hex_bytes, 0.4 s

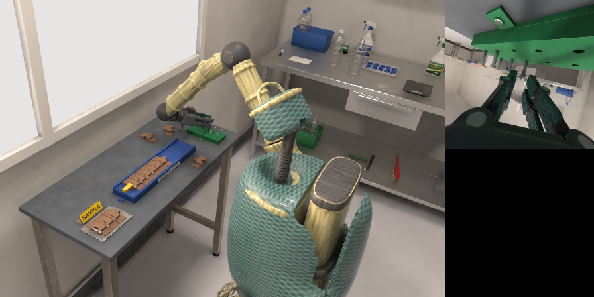R 15 1025 1790, 88 34 34, -36 0 93, 22. Base. Camera 1100, 5 55 83, 100 -9 0

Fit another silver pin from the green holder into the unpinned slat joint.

81D7F980580C8027E7FFF800800800
